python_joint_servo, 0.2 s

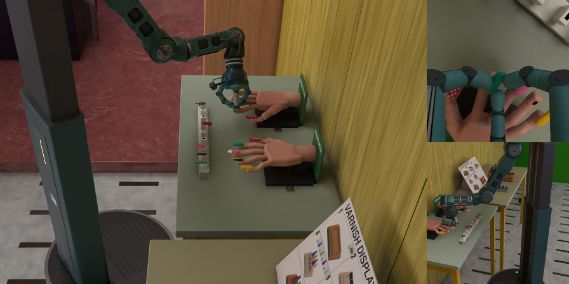R joints 11 23 68 -40 -103 -74, 470 -148 70, 1 -4 -100, 52 86 -3, 16, tips 0 -17 136, 14 8 136, -13 8 136. Torso joints 811. Base. Camera -514 -1333 1151, 47 62 -63, 81 -59 3
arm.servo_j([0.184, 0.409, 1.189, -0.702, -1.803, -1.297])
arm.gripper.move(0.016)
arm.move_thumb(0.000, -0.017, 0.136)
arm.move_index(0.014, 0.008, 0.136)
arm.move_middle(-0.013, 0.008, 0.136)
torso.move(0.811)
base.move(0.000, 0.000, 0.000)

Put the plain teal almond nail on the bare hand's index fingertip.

arm.servo_j([0.185, 0.411, 1.171, -0.700, -1.791, -1.287])
arm.gripper.move(0.001)
arm.move_thumb(0.000, -0.013, 0.133)
arm.move_index(0.013, 0.005, 0.135)
arm.move_middle(-0.013, 0.006, 0.135)
